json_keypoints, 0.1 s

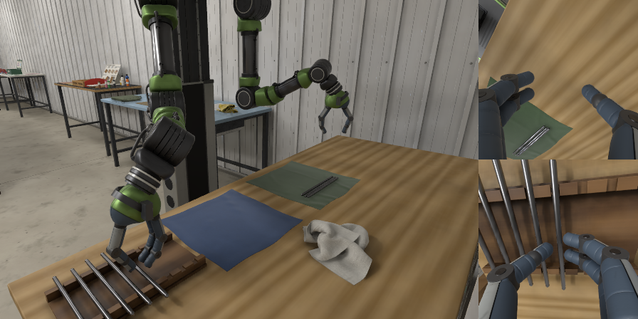R 510 -598 906, 1 -10 -99, 0 99 -10, 13, tips 0 -15 145, 12 15 146, -12 15 146. L 450 297 983, 0 0 -100, 82 57 0, 60, tips 0 39 146, 12 -38 147, -12 -38 147. Base. Camera 980 -808 1279, -65 68 -34, 73 69 -1
{"right": {"points": [509.2, -585.8, 1025.0, 509.8, -614.4, 907.3, 509.8, -581.9, 903.9], "thumb": [0.0, -15.2, 145.3], "index": [11.5, 14.7, 146.4], "middle": [-11.5, 14.6, 146.3]}, "left": {"points": [449.7, 296.5, 1103.1, 482.9, 319.5, 983.3, 417.5, 273.7, 982.9], "thumb": [0.0, 39.0, 145.7], "index": [11.5, -37.9, 146.8], "middle": [-11.5, -37.9, 146.8]}, "base": [0.0, 0.0, 0.000]}

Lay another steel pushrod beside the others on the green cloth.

{"right": {"points": [508.4, -585.1, 1013.2, 509.0, -613.6, 895.6, 509.0, -581.3, 892.2], "thumb": [0.0, -15.0, 145.3], "index": [11.5, 13.9, 146.3], "middle": [-11.5, 13.8, 146.2]}, "left": {"thumb": [0.0, 39.2, 145.7], "index": [11.5, -37.8, 146.9], "middle": [-11.5, -37.8, 146.9]}, "base": [0.0, 0.1, 0.000]}
